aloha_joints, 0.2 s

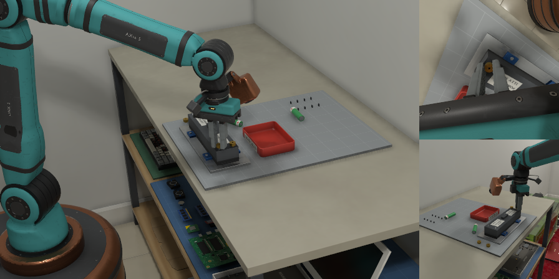R joints 22 2 107 0 71 -83, 616 -227 75, 0 0 -100, -87 49 0, 14. Camera 541 -1786 898, 3 89 -46, 100 -7 -7
[0.387, 0.028, 1.867, -0.003, 1.243, -1.444, 0.13]

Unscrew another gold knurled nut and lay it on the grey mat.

[0.385, 0.026, 1.864, -0.001, 1.247, -2.080, 0.00]
